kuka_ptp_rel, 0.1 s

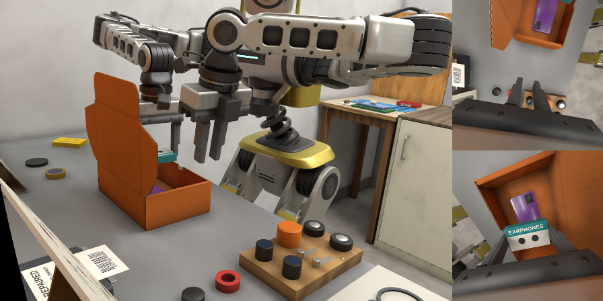R joints 98 16 -99 101 -83 82 4, 386 -3 114, 0 0 -100, 99 -17 0, 79. L joints 109 56 -102 105 -72 84 -47, 430 221 182, -1 -17 -99, -100 8 0, 22. Torso joints 330. Base. Camera 850 695 391, -67 -68 -30, -73 69 5

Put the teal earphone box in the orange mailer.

R: PTP_REL {A1 -2.05, A2 -1.87, A3 -1.01, A4 -2.19, A5 -1.64, A6 -1.43, A7 -1.79}
R: GRIP(76.7)
L: PTP_REL {A1 0.00, A2 -0.02, A3 0.00, A4 0.04, A5 -0.02, A6 -0.01, A7 0.05}
